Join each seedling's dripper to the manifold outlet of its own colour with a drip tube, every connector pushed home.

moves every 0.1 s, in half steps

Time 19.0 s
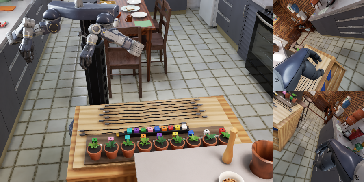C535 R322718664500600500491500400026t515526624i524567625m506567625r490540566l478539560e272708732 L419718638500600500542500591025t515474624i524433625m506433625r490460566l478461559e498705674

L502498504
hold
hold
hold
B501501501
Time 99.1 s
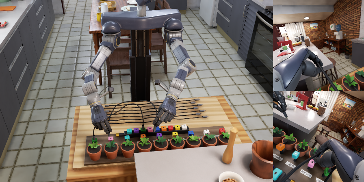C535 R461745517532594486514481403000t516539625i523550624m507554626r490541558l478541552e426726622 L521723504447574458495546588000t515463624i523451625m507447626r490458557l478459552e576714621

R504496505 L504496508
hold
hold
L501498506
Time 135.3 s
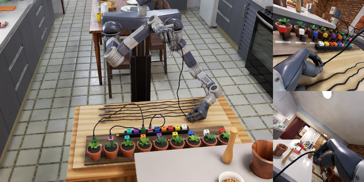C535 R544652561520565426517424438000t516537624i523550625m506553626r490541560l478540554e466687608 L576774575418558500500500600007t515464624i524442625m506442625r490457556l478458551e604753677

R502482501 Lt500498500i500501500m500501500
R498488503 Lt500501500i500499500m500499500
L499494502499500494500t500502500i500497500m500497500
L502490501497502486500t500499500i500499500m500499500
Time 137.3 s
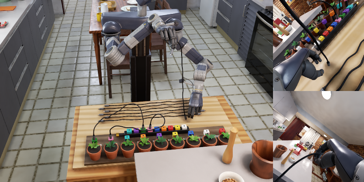C535 R544650561520564426517423438000t516537624i523549624m507553625r490542559l478540554e467685608 L579768574495600496524505597025t515473625i524433626m506433625r490459566l479461559e616740670

hold
Rt499507498
hold
hold
hold
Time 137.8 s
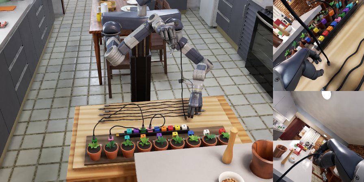C535 R544650561520564426517423438000t516537624i523549625m507553626r490542559l478540553e467685608 L579768574497600496525504597025t515473625i524433626m506433625r490459566l479461559e616740670

hold
hold
R495498504
hold
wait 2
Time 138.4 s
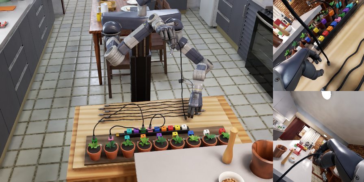C535 R544650561520564426517423438000t516537624i523549625m507553626r490542559l478540553e467685608 L579768574497600496525504597025t515473625i524433626m506433625r490459566l479461559e616740670

L493500503497502505500
L487502505492502509500e495512518
L478504511485502514500
L471504514482502519500t500499500i500501500m500501500
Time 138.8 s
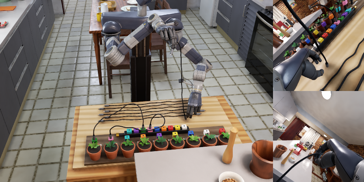C535 R544650561520564426517423438000t516537624i523549624m507553626r490542559l478540553e467685608 L577769575491599490526512596025t515473625i524433626m506433625r490459566l479461559e615743675

L469502513483502518500
L473500511487500513500t500498500
L478500507i500501500m500501500
L485500504499500502500i500501500
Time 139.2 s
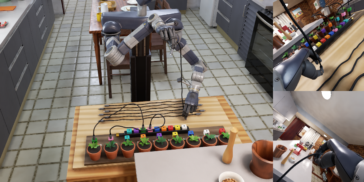C535 R544650561520564426517423438000t516537624i523549625m507553626r490542559l478540553e467685608 L571769576481596481524523594023t515472625i524434626m506434625r490459566l479461559e610750681

hold
hold
Lt500495500i500505500m500504500
Lt500494500i500506500m500505500
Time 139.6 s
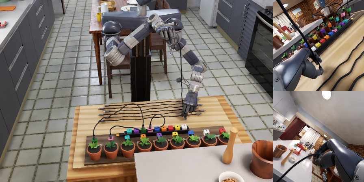C535 R544650561520564426517423438000t516537624i523549625m507553626r490542559l478540553e467685608 L570769577481596482524523594017t515469625i524437626m506437625r490459566l479461559e610750681

Lt500494500i500506500m500505500
Lt500494500i500506500m500505500
Lt500494500i500506500m500505500
Lt500494500i500506500m500505500
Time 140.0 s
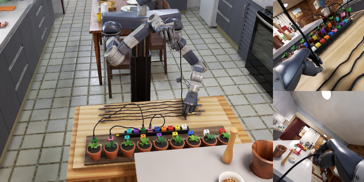C535 R544650561520564426517423438000t516537624i523549625m507553626r490542559l478540553e467685608 L570769577481596482524523594003t515462625i524445626m506443626r490459566l479461559e610750681

Lt500494500i500506500m500505500
Lt500495498i500503499m500502499
Lt500489497i499505498m500505498r500500498l500500498
Lt501488496i498506497m500506497r500500497
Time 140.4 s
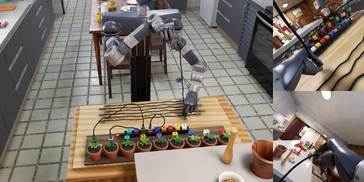C535 R544650561520564426517423438000t516537624i523549625m507553626r490542559l478540553e467685608 L570769577481596482524523594000t515462626i524450626m507444626r490459565l478461558e610750681

Lt501490497i499502498m500505498r500500497l501500497
Li500501499m499504499r500500497
Lr500500497l500499498
Lr500499498
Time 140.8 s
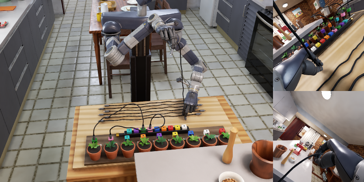C535 R544650561520564426517423438000t516537624i523549625m507553626r490542559l478540553e467685608 L570769577481596482524523594000t515462626i524451625m506445626r490459561l479460555e610750681

hold
hold
R486510503502500501500 L498488503
R469524503504500501500 L498474503
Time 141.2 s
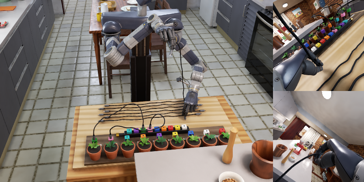C535 R543651561520565426517424438000t516537624i523549625m507553626r490542559l478540553e466686608 L570768577481596482524523594000t515462626i523451625m506444626r490459561l478460555e610750681

R446540502510502500500 L501450498
R428556499512502501500 L505430496498498499500e528468473
R419566498513502502500r500500499 L511414495498494499500e533460469
R415568500514502500500l500501499 L516408491498492499500m500504498e534454465
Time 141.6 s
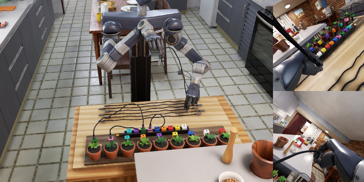C535 R529663561519570431516429432000t516537624i523549625m507553626r490542559l478540553e455695607 L572755576482596481522523595000t515462626i523451625m506444626r490459561l478460555e615744676

R417568501514500500500t499507498 L518404491496492499500r500500499l500500499e530450463
R418568500515500503500 L520404489496492499500e528448463
R416568499515502503500 L520404489497492498500e526442462
R415568500516502501500 L521404490498492499500
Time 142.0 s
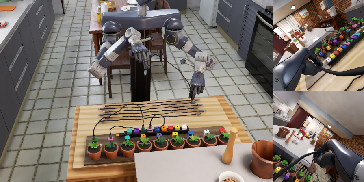C535 R509680560517578440516438423000t516537624i523549625m507553626r490542558l478541552e440708611 L577731572484596477516526595000t515462626i523451625m506444626r490459560l478460554e622732668

R417570501516502501500 L521404490498492499500
R418570500515502503500e439556540 L520404489497492498500
R419568498513500502500e440552546 L518406488497492498500
R420562494514500500500e449550547 L516410484497492498500
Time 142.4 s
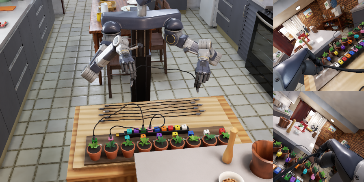C535 R494694560516584448517446418000t516537624i523549625m507553626r490542558l478541552e426721620 L582713570486596475511527596000t515462626i523451625m506444626r490459560l478460554e625719661

R428550478514502500500e462534537 L505430467498492499500
R439536458513502502500 L494454445498492499500
R449522436513502502500 L481480422496494499500
R455508421512500501500 L469498407496494499500e462470435
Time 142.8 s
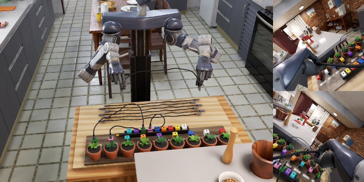C535 R479703549515589458516456412000t516537624i523549625m507553626r490542558l478541552e420725625 L580703555488595472506529596000t515462626i523451625m506444626r490459560l478460554e622708650

R458502416511500502500 L465506399498494499500t501488497m500505498e454468432
R459502419511502502500 L464504400497494498500t501487496i499501499r499499499l501500499e445472431
R460500420509502501500 L463504402497494498500r499499498e439478437
R460500420509502501500 L464504403496494499500m499506497l500499499e433472438
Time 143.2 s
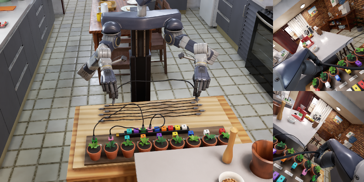C535 R471704533514593465516463409000t516537624i523549625m507553626r490542558l478541552e421718621 L573703536490595471503529596000t515462626i523451625m507444626r490458559l479460553e611702636

R469506425510502500500 L465508409494496501500l500499499
R485512434509504497500 L466510419494496505500
R518526456509506494500 L468516444493498514500
R550540481510508490500 L470524470490502522500
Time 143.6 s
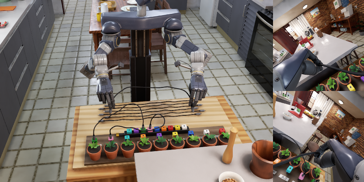C535 R469709518516595473512471405000t516537624i523549625m507553626r490542558l478541552e427711616 L564706517484593467498533594000t515462626i523451625m506444626r490458558l478459553e598699626

R572554501510510485500 L471530490487504530500
R578562507510512485500 L470530499486506534500t501489497i500501499m500505498
R560574507509512487500e528536502 L470530501488506535500l501501501
R535586505509510487500e515540510 L468532500488506535500r500500501
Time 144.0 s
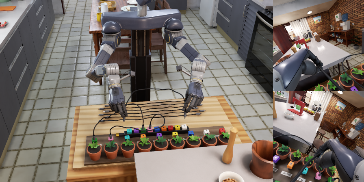C535 R484724519524595479501478403000t516537624i523549625m507553626r490542558l478541552e434718615 L557713516460583461493540591000t515462626i523451625m506444626r490458558l479459553e598711628

R514586505505508489500 L466532501488506535500
R502582504505504493500 L463532501489506534500
R498568503503502495500 L464530502489506534500e482550512
R499552502 L470528501489506531500
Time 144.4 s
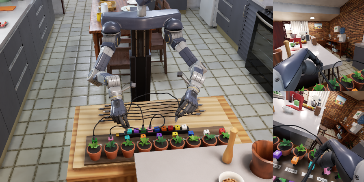C535 R485741519529594481497481402000t516537624i523549625m507553626r490542558l478541552e435727619 L548719515439566457486545588000t515462626i523451625m506444626r490458559l479459554e595723631

R499534502 L480520501491504523500
R501520503 L486512503495502514500
L493504503498500506500
L498500503499500502500
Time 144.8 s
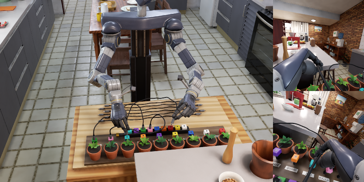C535 R485745519529594481497481402000t516537624i523549625m507553626r490542558l478541552e436730620 L546722515432559455483546587000t515462626i523451625m506444626r490458559l479459554e592729633

L499498504
hold
hold
hold
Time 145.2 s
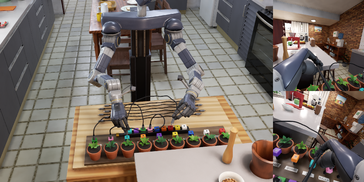C535 R485745519529594481497481402000t516537624i523549625m507553626r490542558l478541552e436730620 L546722515432559455483547587000t515462626i523451625m506444626r490458559l479459554e592729633

R501498503 L501496503
R502498504 L502496504
hold
hold
hold
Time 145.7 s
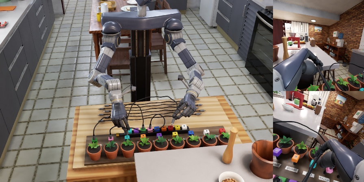C535 R485745519529594481497481402000t516537624i523549625m507553626r490542558l478541552e436730620 L546721515432559455483547587000t515462626i523451625m506444626r490458559l479459554e592729633

hold
hold
hold
hold
R498502499
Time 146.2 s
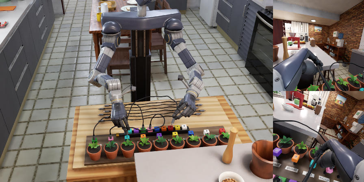C535 R485745519529594481497481402000t516537624i523549625m507553626r490542558l478541552e436730620 L546721515432559455483547587000t515462626i523451625m506444626r490458559l479459554e592729633

R498506499
R500506500
R499506502
R499506502
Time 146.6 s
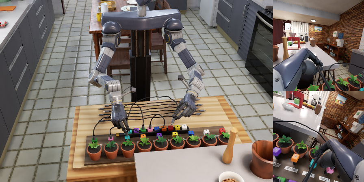C535 R485747519529594481497481402000t516537624i523549625m507553626r490542558l478541552e436730620 L546721515432559455483547587000t515462626i523451625m506444626r490458559l479459554e592729633

R499504502
R501504503
R499506504
R499506504
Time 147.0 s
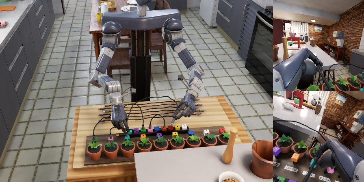C535 R485748519529594481497481402000t516537624i523549625m507554626r490542558l478541552e436731621 L546721515432559455483547587000t515462626i523451625m506444626r490458559l479459554e592729633

R501508503
R501508503
R501508503501500503500
R502508504499500516500
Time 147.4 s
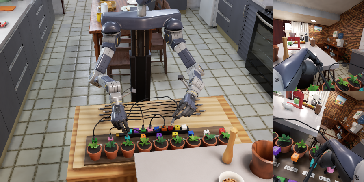C535 R485748519527594480497480402000t516538624i523549625m507554626r490542558l478541552e436731621 L546721515432559455483547587000t515462626i523451625m506444626r490458559l479459554e592729633

R505510506497500529500
R509514508497500537500
R509514508498500535500e513482487
R505514506500500522500
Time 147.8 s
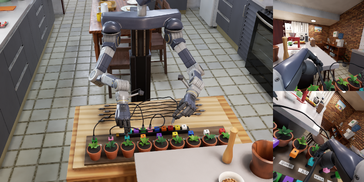C535 R486749520506597477502477403000t516538624i523549625m507554626r490542558l478541552e438728619 L546721515432559455483547587000t515462626i523451625m506444626r490458559l479459554e592729633

hold
hold
R496512502502502501500
hold
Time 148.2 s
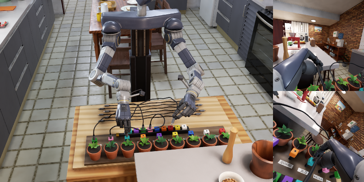C535 R486749519503597476502476403000t516538624i523549625m507554626r490542558l478541552e439728618 L546721515432559455483547587000t515462626i523451625m506444626r490458559l479459554e592729633

hold
hold
hold
R499512502t499508498i499498500m499493498r499501499
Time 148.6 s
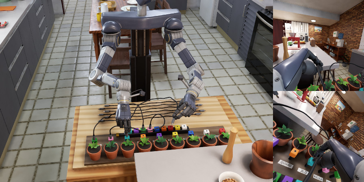C535 R486749520503597477502476403000t516538624i523549625m507554626r490542558l478541552e439728618 L546721515432559455483547587000t515462626i523451625m506444626r490458559l479459554e592729633

R498514499t500509497i499498499m499493497l501500499
R498520499r500501498
R497524501i499497499m499492497
R497530501l500501499
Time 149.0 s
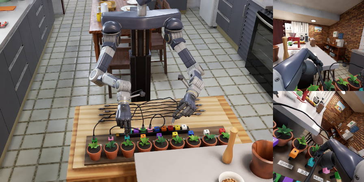C535 R486749519503597476503476403000t517540623i523550625m507554626r490543556l479541551e439728618 L546721515432559455483547587000t515462626i523451625m506444626r490458559l479459554e592729633

R494536501
R494538501
R493538503t498505499i500498499m499493498l500500501
R493538503r500499501l501499502
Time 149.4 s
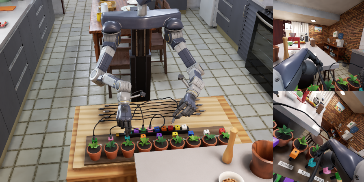C535 R487750519503597475503475403000t517540623i523550625m506554626r490543556l478542551e439728619 L546721515432559455483547587000t515462626i523451625m506444626r490458559l479459554e592729633

hold
Rr500499502
L497500498
hold
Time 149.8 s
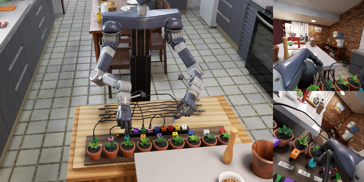C535 R487750519503597475503475403000t518541623i524551625m506555626r490542558l479541553e440728618 L546721515432559455483547587000t515462626i523451625m506444626r490458559l479459554e592729633

hold
hold
R486538503
R482538505
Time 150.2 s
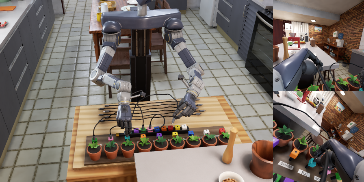C535 R487750519503597475503475403000t518541623i524551625m506555626r490542558l479541553e439728619 L546721515432559455483547587000t515462626i523451625m506444626r490458559l479459554e592729633

R482538505
R482538505
R488532504
hold
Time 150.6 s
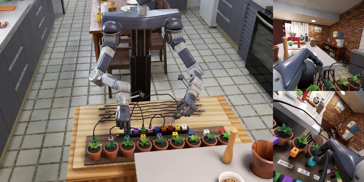C535 R485751519503597475503475403000t518541623i524551626m506555627r490542558l479541553e439729619 L546721515432559455483547587000t515462626i523451625m506444626r490458559l479459554e592729633

hold
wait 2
R491528503
R493520503
R495510504502500501500
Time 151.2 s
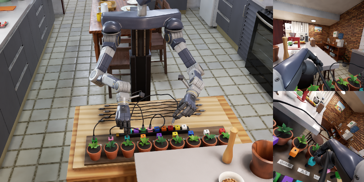C535 R485751519503597476503476403000t518541623i524551626m506555627r490542558l479541553e439729619 L546721515432559455483547587000t515462626i523451625m506444626r490458559l479459554e592729633

R497500505500500500500m500493497r500500501l500499501
R498496506t497501499i499499499m500496497r500500502
R499492504500500500500t497498500i500503500m500500498r500498503l501499504
R495490504t497490501i501511500m500508499r500497504l500499503
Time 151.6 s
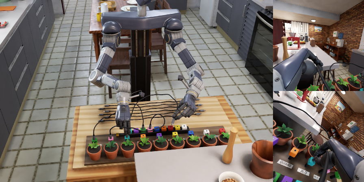C535 R485750519503597476503476403000t517540624i523552625m506556626r490541560l479540555e438729619 L546722514432559455483547587000t515462626i523451625m506444626r490458559l479459554e592729633

R489488505t497495501i500507500m500504499r500498504
R481482504t498489501i500512500m500510500r500500502l500500502
R476474500503500499500t500497500i500504500m500503500r500500502
R477458499509500501500t500493500i500507500m500507500r500501502l500500502
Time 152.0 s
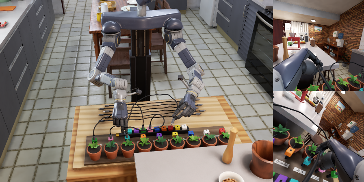C535 R482746519503597476503476403019t515530625i524564625m506564625r491539564l479539558e437728619 L546721515432559455483547587000t515462626i523451625m506444626r490458559l479459554e592729633

R481442499512500501500t500498500i500502500m500502500e498450474 L497498505
R484428502512500501500t500495500i500505500m500505500l500500501 L483498510502500497500
R483422503509500501500i500503500m500503500 L466500518504498491500
R483420510506498499500t500496500i500504500m500503500 L435502528508496484500
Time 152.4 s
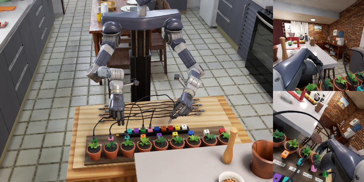C535 R478730519502599485503485401029t515525625i524569625m506569625r491540566l478539559e436717614 L541722517436563456484545588000t515462626i523451625m506444626r490458559l479459554e592729633

R478426521502496497500t500498500i500502500 L411504539513496477500
R470444545500490490500 L398502544512496475500
R463462572498484484500t500501500i500499500m500499500e443526531 L395504544512494475500
R458478590496480481500m500499500e434546547 L395504544514492473500t501488496i500501499
